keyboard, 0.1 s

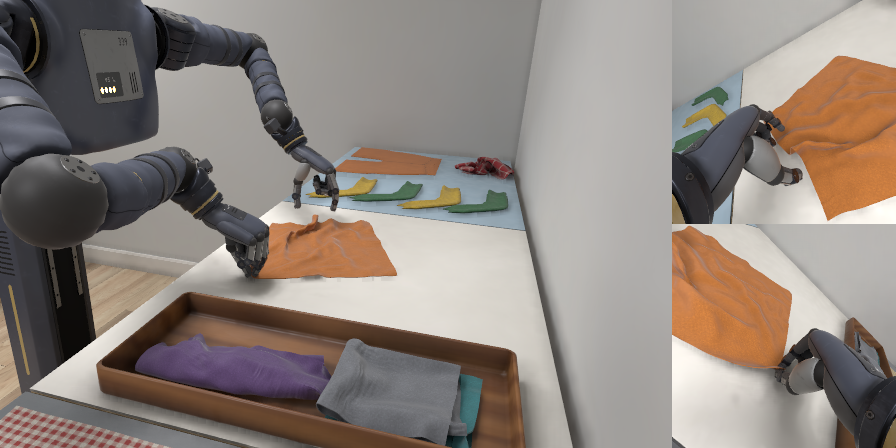R -137 385 802, 7 100 5, 100 -7 -4, 0, tips 16 42 123, 17 52 124, 7 45 63, -10 43 56, -22 42 51. L -33 347 1083, -2 98 -19, -99 1 16, 46, tips 15 -4 124, 16 -87 125, 6 -43 74, -10 -40 66, -21 -39 60. Base. Camera 401, 1 34 94, 100 -4 0

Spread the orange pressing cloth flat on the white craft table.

L> d9 w1 q1 x6 index 0 1 0
